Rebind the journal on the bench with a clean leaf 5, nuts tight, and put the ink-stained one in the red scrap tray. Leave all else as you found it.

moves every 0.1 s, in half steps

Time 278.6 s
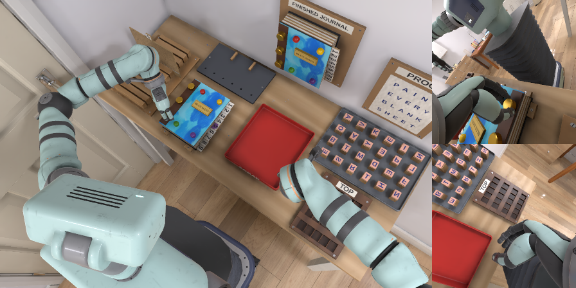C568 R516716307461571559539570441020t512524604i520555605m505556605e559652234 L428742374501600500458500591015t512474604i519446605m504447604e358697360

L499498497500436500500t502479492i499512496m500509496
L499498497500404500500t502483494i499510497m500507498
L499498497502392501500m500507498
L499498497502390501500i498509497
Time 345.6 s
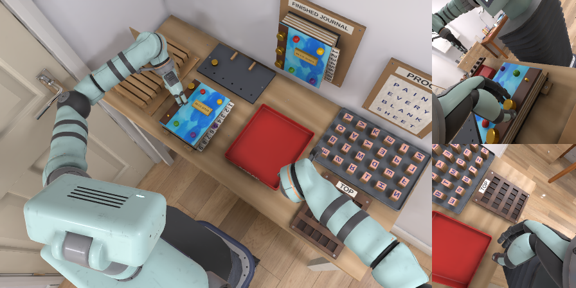C568 R516716307461571559539570441020t512524604i520555605m505556605e560652234 L437741386500600500449500586020t513478605i520445605m505445606e371701363

Lt501486495i499506498m500506497
Lt502478492i498510497m500509496
Lt502476491i499511497m500510496
L499496497502494501500t503473488i498513495m500512494
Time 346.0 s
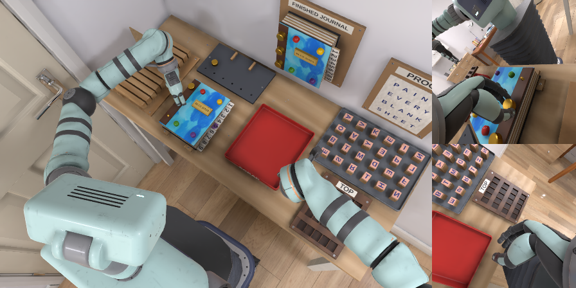C568 R516716307461571559539570441020t512524604i520555605m505556605e560652234 L437741386500600500457500591016t513475604i520446605m505446605e374700364

L499496496502454501500t503474489
L499496496500412500500i498513496m499513495
L499496497500394500500t503475490i498511496m499511495
L499496497500392500500t503477491i498510497m499510496e422508467
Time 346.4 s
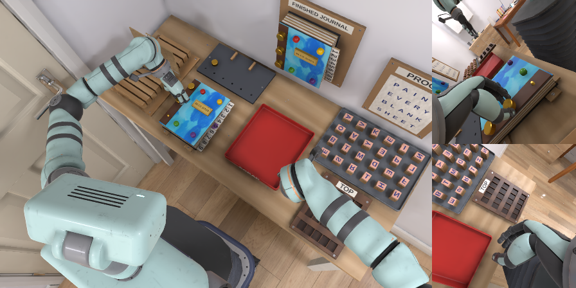C568 R516716307461571559539571441020t512524604i520555605m505556605e560652234 L437741386499600500416499555015t512475604i520447605m505447604e361702359

L499496497500392500500t502480493i498509497m500509497
L499496497500390500500t502483494m500508497
L499498497501390498500t502484495i499508498e456478480
L499498497501392498500t502486495i499507498m500507497
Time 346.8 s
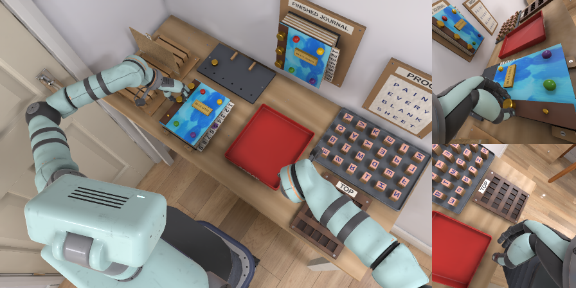C568 R516716307461571559539571441020t512524604i520555605m505556605e560652234 L437741386499600499403499476016t512475604i520446605m505447605e348699353

L499496497500392500500t502486496
L501498498502390501500t502487496e526518510
L501498498503390499500t502485495i499509497m500508497
L499496497502390501500t502483494m500508497
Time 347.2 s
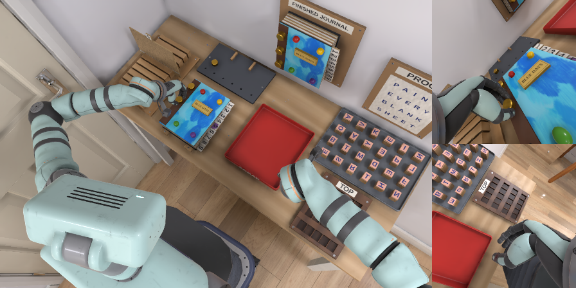C568 R516716307461571559539570441020t512524604i520555605m505556605e560652234 L437741386500600499452499412016t512475604i520446605m505446605e352701355

L499496497500390500500t502482494i499510497m500509497
L500496500502398501500t501486496i499508498m500507498
L500496500503436503500t500495499i499502499m500502499
L498496499501484503500t500501500i499499500m500499500
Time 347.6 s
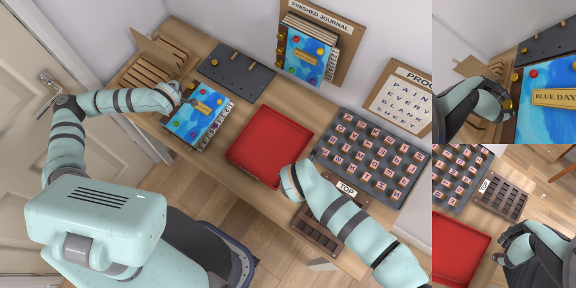C568 R516716307461571559539571441020t512524604i520555605m505556605e560652234 L438741386501600500518499402016t512476604i521447605m505446605e366703361

L499496497500540500500i500498500m500498500
L497498497500586500500t501501500i500497500m500498500
L496498499500606500500t500502500i500497500m500498500
L498496499500610500500m500498500
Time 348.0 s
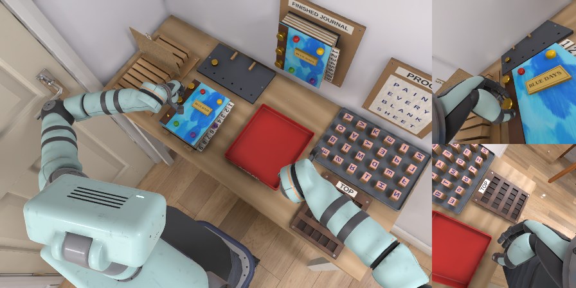C568 R516716307461571559539571441020t512524604i520555605m505556605e560652234 L437741386500600499467499406021t512477604i520443605m504444605e355703356

L501496498501610498500
L501496498501610498500t500502500i500499500
L499496502501608498500m500499500
L499496502499608497500e515508507
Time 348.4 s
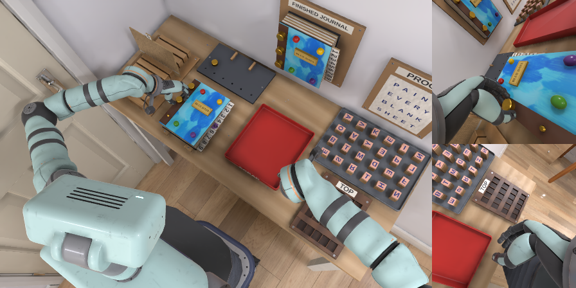C568 R516716307461571559539571441020t512524604i520555605m505556605e560652234 L437741386499600500408499462025t512479604i520442605m504442605e347697353

L500496500498608499500m501499500
L501496498499610497500
L501496498501610498500
L501496496500610500500t500497500i500502500m500502500
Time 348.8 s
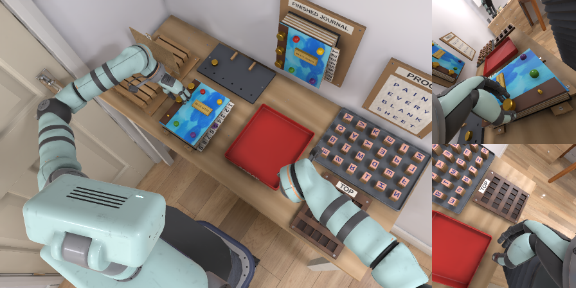C568 R516716307461571559539570441020t512524604i520555605m505556605e560652234 L437741386500600500409500542026t512480604i520441605m505441605e358701358

L501496496500610500500t500495500i500504500m500505500
L501496498502594501500
L499496497501518503500t500501500i500504500m500504500
L499496497501436503500t501490497i499503499m500503498
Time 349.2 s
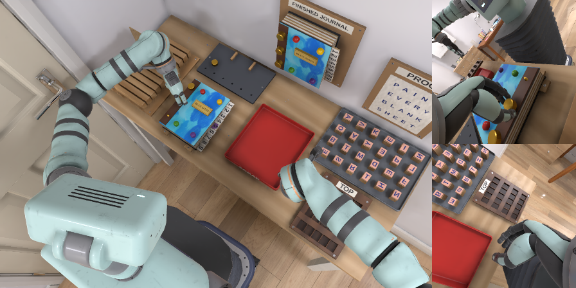C568 R516716307461571559539570441020t512524604i520555605m505556605e559652234 L438741386500600500443500582019t513478605i520445605m505446605e370700363

L497496497501398503500t503476491i498509497m499509496
L495496496500390500500t505466484i498514494m499514493e420506467
L497496497500390500500
L501496498502390501500t505470486i498515495
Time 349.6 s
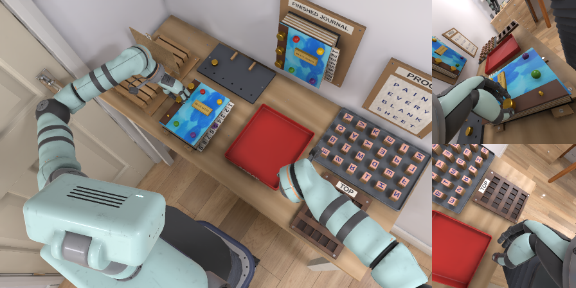C568 R516716307461571559539570441020t512524604i520555605m505556605e560652234 L437741386499600499401499517015t512474603i521446604m505446604e353700356

L501496496502390501500t505472487
L501496496501392498500t505474489i497514496e478484491
L501496496501392498500t505477491i497512496m500511496
L501496496501390498500t504480493i497509497m500509497
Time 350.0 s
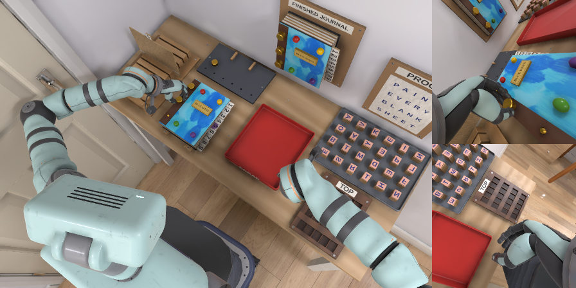C568 R516716307461571559539570441020t512524604i520555605m505556605e560652234 L437741386499600499421499439015t512474604i521446605m504447604e347696354

L501496496500390500500t504483494i498508497m501507497
L501496498502390501500t503485496i498507498m501506498
L501496498502390501500t503487496
L501496498502398501500t502490497i499506498m500505498
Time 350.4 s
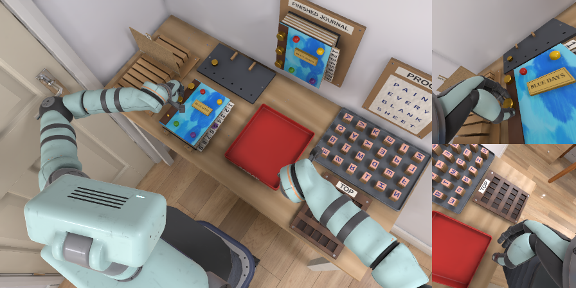C568 R516716307461571559539570441020t512524604i520555605m505556605e560652234 L437741386501600498492498400016t513475604i520445605m505446605e360701359

L503496499504436501500t500496499i500502499m500502499
L501496498503476503500t499500500i500499500m500499500
Lt501500500i500498500m500499500
Lt501501500i500498500m500498500
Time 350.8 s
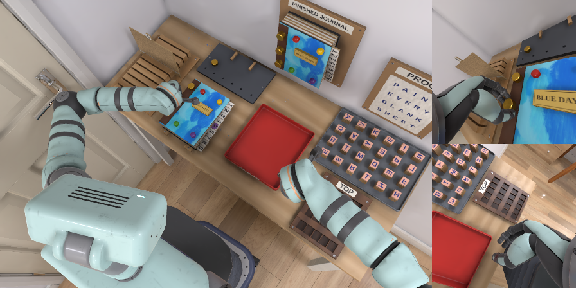C568 R516716307461571559539571441020t512524604i520555605m505556605e560652234 L437741386500600500521499402019t512477604i520444605m505445605e367701362

L500496500t501502500i500498500m500498500
Lt501503499i500497500m500497500
L501496498500508500500i500499500
L499498497500546500500
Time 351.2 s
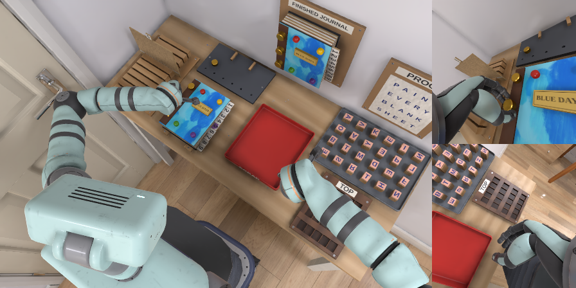C568 R516716307461571559539571441020t512524604i520555605m505556605e560652234 L438741386500600500520500402024t513479604i520441605m505442605e367701362

L497498497499586497500t500501500
L496496499501606498500t500501501
L498496499503610499500
L500496500501610498500i500499500m500499500
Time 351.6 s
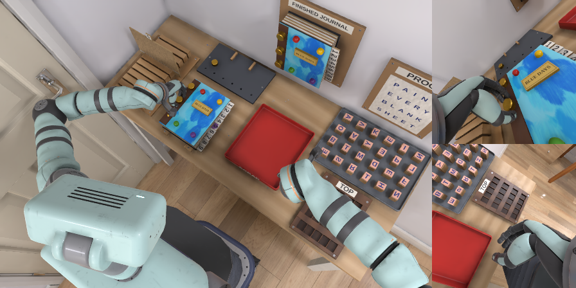C568 R516716307461571559539571441020t512524604i520555605m505556605e560652234 L437741386499600499448499414026t513480604i520442605m505442605e351699355

L500496500499610497500e467482483
L500496500501610498500
L500496500501610498500
L500496500499608497500
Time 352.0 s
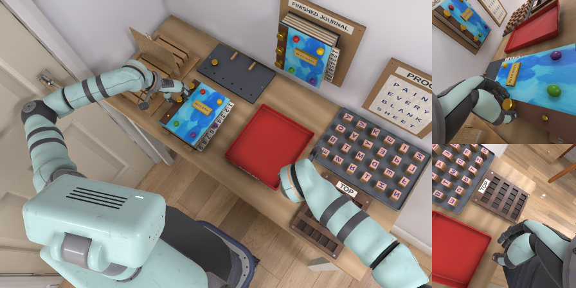C568 R516716307461571559539570441020t512524604i520555605m505556605e560652234 L437741386498600500402498481027t513481604i520441605m505441605e348697354

L501494498499608497500
L501496498501610498500
L501496498500610500500t500497500i500501500m500502500
L501496496500610500500t500495500i500504500m500504500
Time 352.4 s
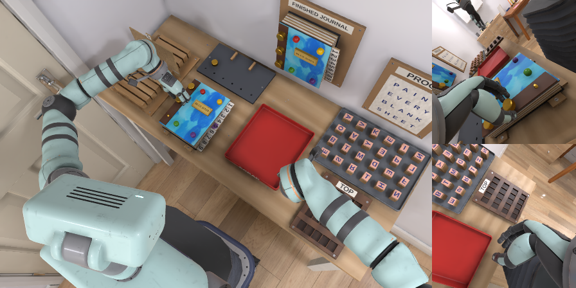C568 R516716307461571559539570441020t512524604i520555605m505556605e560652234 L437741386500600500420500560026t513480604i520441605m505441605e362700360

L501496496500602500500m500504500
L501496498501564503500t500496500i500504500m500504500
L499496497501518503500t500501500i500504500m500504500
L497498497501460503500i500504500m500504500
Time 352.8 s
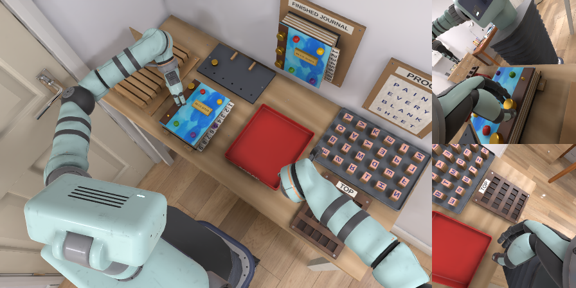C568 R516716307461571559539571441020t512524604i520555605m505556605e559652234 L438741386500600499457501590019t513478605i521445605m505445605e373699364

L497498497501414503500t499497499i499500500m500501500
L496496499502394501500t500491498i499501500m500502499e419514470
L498498499502390501500t501486497i499503499m500504498
L498498499500392500500t502485496i499506498m499507497
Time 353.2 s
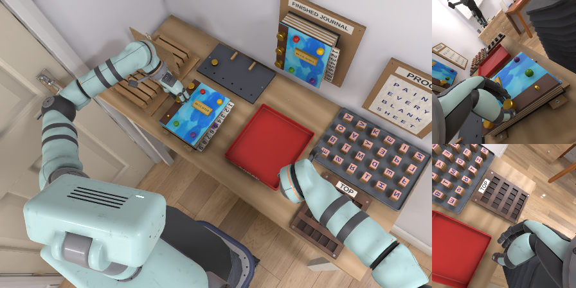C568 R516716307461571559539571441020t512524604i520555605m505556605e560652234 L437741386499600500408499538017t512476604i520446605m506446605e357700358

L498496499501392498500i499507498m499508497
L501496498501390498500
L501496496501390498500e476486488
L499498496500392500500
